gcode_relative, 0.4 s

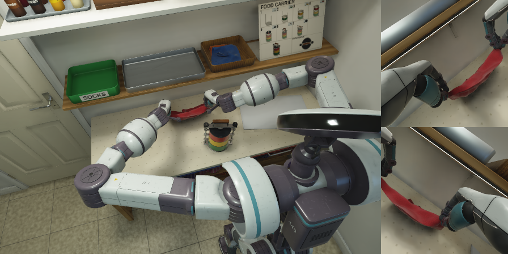R 713 85 998, 25 4 -97, 96 13 26, 0, tips 21 55 152, 31 64 154, 5 64 155. L 708 344 999, 25 -5 -97, -94 22 -26, 0, tips 20 -54 150, 30 -71 154, 6 -63 152. Base. Camera -142 396 2036, 57 -13 -81, -25 -97 -2

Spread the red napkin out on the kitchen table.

T1 G91 G1 X-21.2 Y4.2 Z31.7 A0.1 B-2.2 C0.9 S0.0
T2 G91 G1 X-20.8 Y4.7 Z31.3 A-0.6 B-2.2 C0.1 S0.0
